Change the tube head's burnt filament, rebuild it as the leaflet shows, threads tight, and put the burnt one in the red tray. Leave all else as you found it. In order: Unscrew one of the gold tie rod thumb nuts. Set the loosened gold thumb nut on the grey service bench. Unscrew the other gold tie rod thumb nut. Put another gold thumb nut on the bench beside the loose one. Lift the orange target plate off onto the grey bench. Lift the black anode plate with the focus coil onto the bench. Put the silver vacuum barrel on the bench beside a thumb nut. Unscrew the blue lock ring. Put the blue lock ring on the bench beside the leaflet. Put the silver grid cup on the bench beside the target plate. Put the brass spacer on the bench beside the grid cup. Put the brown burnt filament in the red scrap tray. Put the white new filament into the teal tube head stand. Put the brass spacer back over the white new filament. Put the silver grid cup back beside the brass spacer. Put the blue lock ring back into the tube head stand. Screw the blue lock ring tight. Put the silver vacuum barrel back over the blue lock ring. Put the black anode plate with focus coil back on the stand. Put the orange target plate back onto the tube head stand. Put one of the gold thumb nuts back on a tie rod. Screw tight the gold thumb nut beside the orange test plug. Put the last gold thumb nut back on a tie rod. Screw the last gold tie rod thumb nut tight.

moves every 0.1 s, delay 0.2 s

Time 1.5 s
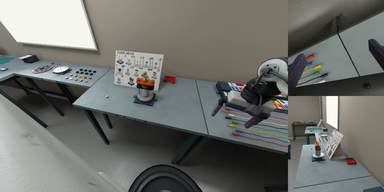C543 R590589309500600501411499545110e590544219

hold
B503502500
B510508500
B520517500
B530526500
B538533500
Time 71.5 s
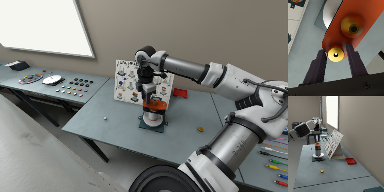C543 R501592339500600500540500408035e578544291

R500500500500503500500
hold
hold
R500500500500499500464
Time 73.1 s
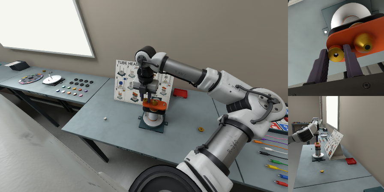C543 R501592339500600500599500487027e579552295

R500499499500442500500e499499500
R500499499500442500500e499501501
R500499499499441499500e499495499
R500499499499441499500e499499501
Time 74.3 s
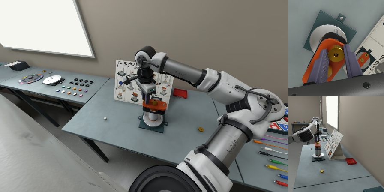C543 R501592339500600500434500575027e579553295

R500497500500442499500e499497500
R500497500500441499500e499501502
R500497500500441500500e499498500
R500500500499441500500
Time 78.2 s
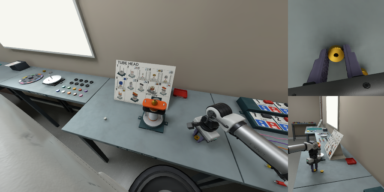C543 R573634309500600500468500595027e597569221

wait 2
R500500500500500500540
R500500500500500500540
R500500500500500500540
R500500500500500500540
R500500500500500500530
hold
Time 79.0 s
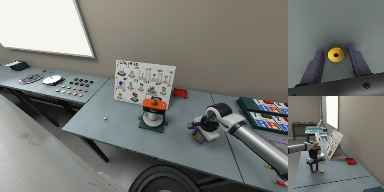C543 R573634309500600500468500595057e597569221

hold
hold
R499496500
R497486502500502500500
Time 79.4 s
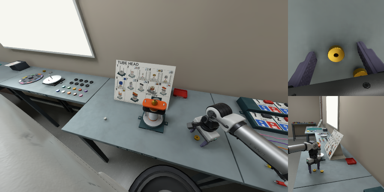C543 R573634309500600500468500595072e597569221

R492473504500504500500
R483462509500508500500
R475456512499510500500
R468455516500511500500
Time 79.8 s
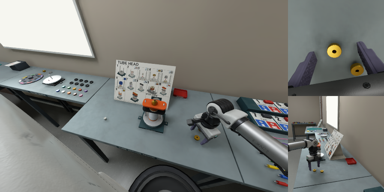C543 R571627310500600500472500596072e597566222

R464457517500511500500
R461460519500510500500
R460462520500510500500
R458465521500511500500e494476540
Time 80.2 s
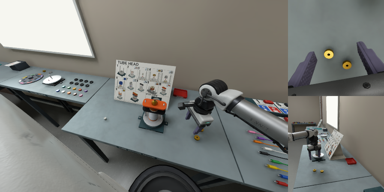C543 R558609316500600500487500599072e596555231

R456468521500511500500e494485545
R454471522500511501500e493491550
R453475523500511501500e491494553
R451479524500511500500e488494555
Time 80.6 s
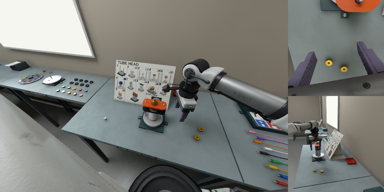C543 R538594325500600500503500600072e593544253

R451487524501511500500e485499556
R455497522501510500500e483497548
R464507518500508500500
R479515511500505500500
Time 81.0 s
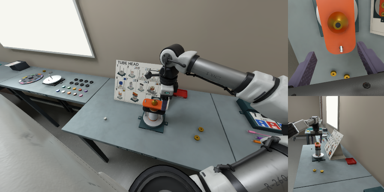C543 R519589333500600500518500598072e587543274

R491519504e500514513
R498516501e506521508
R500510500e505519507
hold
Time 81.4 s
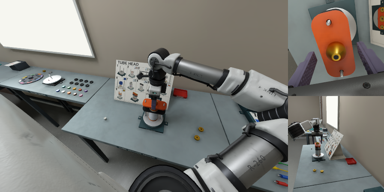C543 R513595336500600500522500597072e585546281

hold
R500500500
hold
R500500500500500500460
R500500500500500500460
R500500500500500500460
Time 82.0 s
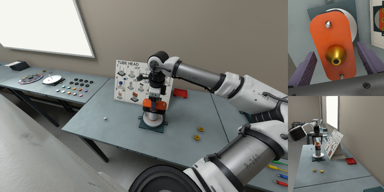C543 R513596336500600500522500597072e585548282

R500500500500500500460
R500500500500500500490
R500500500500500500490
R500499500500500500490
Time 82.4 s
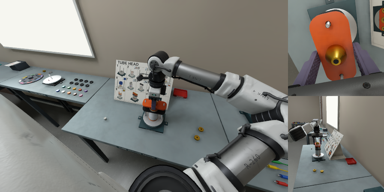C543 R513596336500600500522500597057e585548282

R500492500
R500482500
R499472499
R497467499
R490472495
R480482491
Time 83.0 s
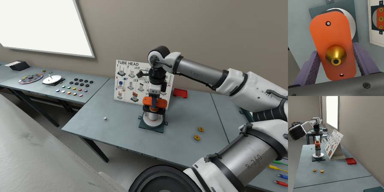C543 R513590336500600500522500597057e584546282

R469499485
R461513481e490500519
R459526479e490514528
R459532480500500501500e489516530
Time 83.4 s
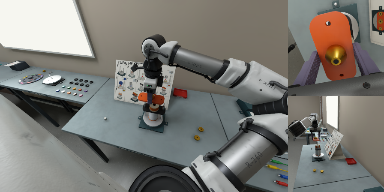C543 R506583332501600500522500597057e581540284

R461536481
R462538481e483516532
R464540482e481522535
R466542483e479519533
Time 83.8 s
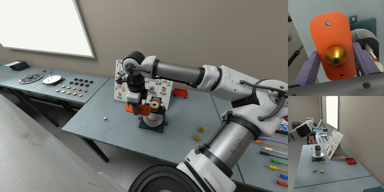C543 R488597323500600500522500597057e574546298

R468542484
R469543484
R472544486
R476545488
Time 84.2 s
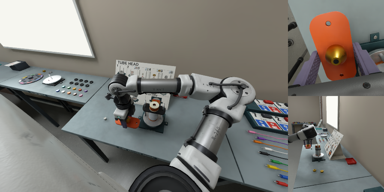C543 R476612316500600500523500597057e566551307

R483538492
R490529495
R497518498
R500511499
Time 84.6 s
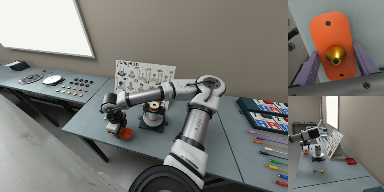C543 R466631311500600500523500597057e555557318

hold
R500501500
hold
hold
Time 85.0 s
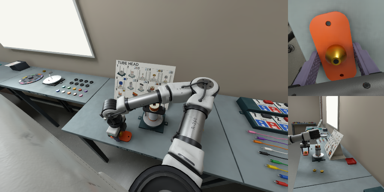C543 R466635311500600500523500597057e555559318

R500499500
hold
hold
hold
R500500500500500500514
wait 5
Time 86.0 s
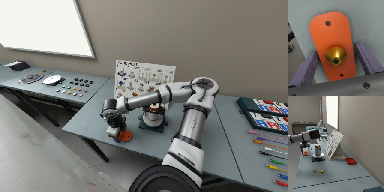C543 R466635311500600500523500597072e555559319

R500498500
R500488501
R502477505
R507467515
R514462525
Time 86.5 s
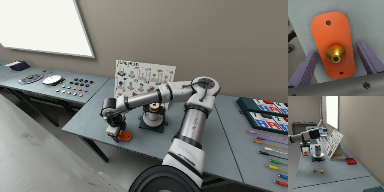C543 R466631312500600500522500597071e555557317

R521460532
R527462534
R533465533
R538467531
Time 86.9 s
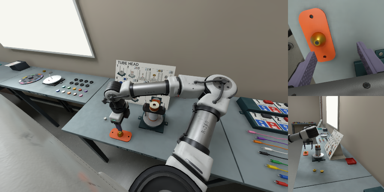C543 R473615323500600500522500597071e563552310

R543469526
R547473521
R552478514
R554484509e528508467
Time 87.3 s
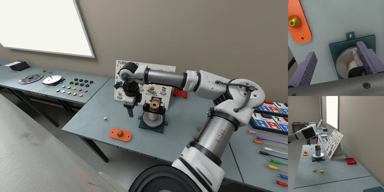C543 R487604333500600500522500597071e571550303

R551493502
R544503497
R528513496
R514518497
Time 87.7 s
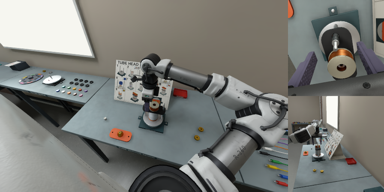C543 R509599336499600500522500597071e585554287

R504517499
R501511500
R499505500
hold
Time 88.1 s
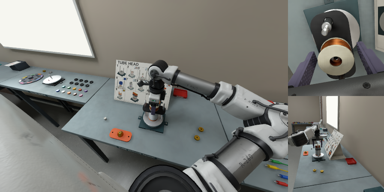C543 R513605336500600500522500597071e587557284

hold
R500500500
R500500500500500500460
R500500500500500500460
R500500500500500500460
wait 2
